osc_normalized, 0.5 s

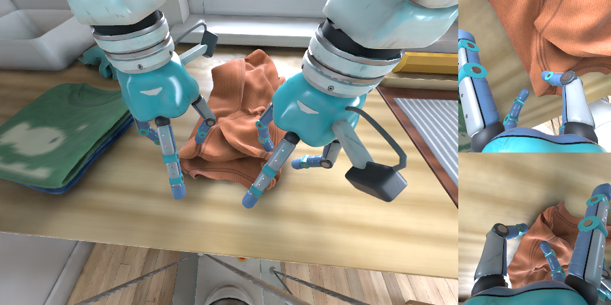R 284 -81 36, 4 6 -100, 61 79 7, 32, tips 0 -23 123, 95 0 110, 0 23 123, -97 0 108. L 312 73 35, 0 -7 -100, 12 -99 7, 32, tips 0 23 123, 96 0 109, 0 -23 123, -93 0 111. Base. Head 0 56. Camera 148 0 240, 56 0 -83, 0 -100 0

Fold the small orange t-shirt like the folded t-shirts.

[0.006, 0.008, -0.106, 0.000, 0.000, 0.000, 0.49, 0.000, 0.000, 0.000, 0.000, 0.000, 0.000, 0.000, 0.000, 0.000, 0.000, 0.000, 0.000, 0.001, 0.002, -0.103, 0.000, 0.000, 0.000, 0.48, 0.000, 0.000, 0.000, 0.000, 0.000, 0.000, 0.000, 0.000, 0.000, 0.000, 0.000, 0.000, 0.000, 0.000, 0.000, 0.000, 0.000]
